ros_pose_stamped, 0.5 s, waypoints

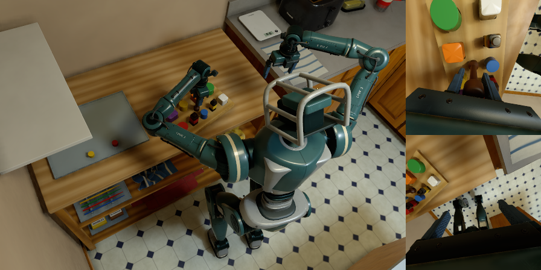R 386 -123 291, 1 0 -100, 0 -100 0, 110. L 452 206 110, 1 -1 -100, -99 -14 0, 40. Base. Camera -404 555 1299, 47 -23 -85, -29 -95 10
right_pose: {position: {x: 0.3864, y: -0.1235, z: 0.2910}, orientation: {x: 1.000, y: 0.000, z: 0.003, w: 0.002}}
right_gripper: {position: 0.1100}
left_pose: {position: {x: 0.4516, y: 0.2055, z: 0.1102}, orientation: {x: 0.755, y: -0.656, z: 0.006, w: 0.003}}
left_gripper: {position: 0.0403}
base: {forward: 0.0000, left: 0.0000, turn_left: 0.000}

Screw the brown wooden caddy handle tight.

right_pose: {position: {x: 0.3865, y: -0.1233, z: 0.2913}, orientation: {x: 1.000, y: 0.000, z: 0.004, w: 0.002}}
left_pose: {position: {x: 0.4512, y: 0.2055, z: 0.1110}, orientation: {x: 0.987, y: -0.162, z: 0.002, w: 0.004}}
